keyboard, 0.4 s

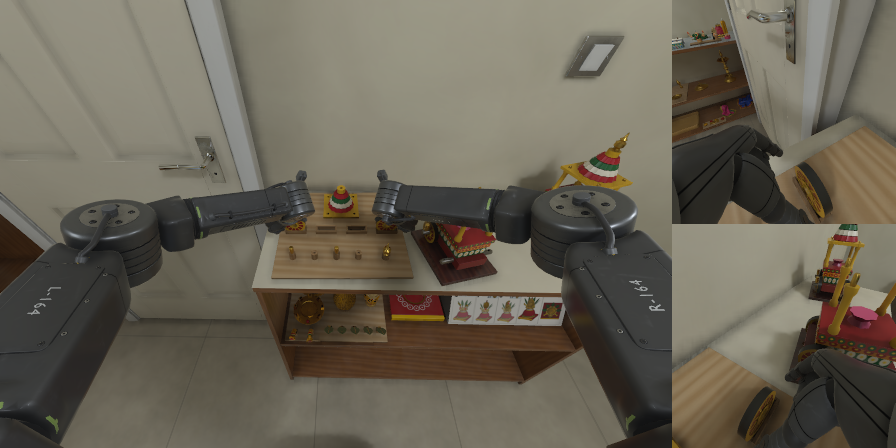R 158 524 537, -27 83 49, 96 22 16, 52, tips 12 -5 105, 12 83 106, 5 37 62, -8 34 55, -18 33 50. L -131 524 534, 26 83 50, 97 -22 -13, 53, tips 12 5 105, 13 -84 105, 5 -37 63, -8 -34 55, -18 -33 49. Base. Head 0 45. Camera 607, 0 71 70, 100 0 0

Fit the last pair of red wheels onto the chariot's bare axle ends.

R> a5 f24 w14 e7 x1 L> d6 f22 w16 q5 x1
